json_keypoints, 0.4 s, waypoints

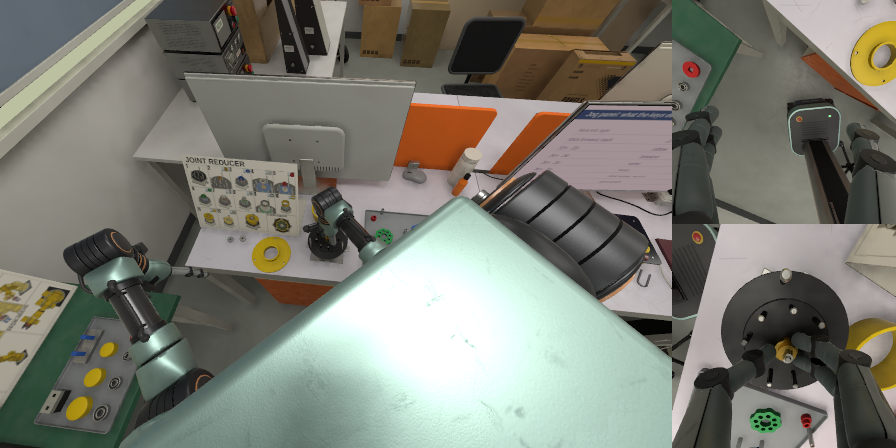R 437 -254 94, 3 0 -100, 97 -22 3, 16, tips 0 -17 145, 12 16 146, -12 17 146. L 501 200 243, 0 0 -100, -16 -99 0, 126, tips 0 75 145, 12 -74 147, -12 -74 147. Base. Camera 107 -40 886, 39 -30 -87, -60 -80 0
{"right": {"points": [432.9, -254.6, 214.2, 419.3, -250.5, 93.7, 454.2, -258.4, 94.8], "thumb": [0.0, -16.7, 145.0], "index": [11.5, 15.8, 146.2], "middle": [-11.5, 16.5, 146.4]}, "left": {"points": [501.7, 199.7, 362.9, 489.7, 127.5, 243.0, 512.9, 271.7, 242.8], "thumb": [0.0, 75.1, 145.4], "index": [11.5, -74.1, 146.5], "middle": [-11.5, -74.1, 146.5]}, "base": [0.0, 0.0, 0.000]}

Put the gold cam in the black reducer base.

{"right": {"points": [432.7, -254.4, 206.6, 426.4, -251.8, 86.3, 446.7, -256.5, 87.0], "thumb": [0.0, -6.1, 141.0], "index": [11.5, 8.6, 144.0], "middle": [-11.5, 7.6, 143.4]}, "left": {"points": [501.7, 199.8, 362.9, 489.7, 127.5, 243.0, 512.9, 271.8, 242.8]}}
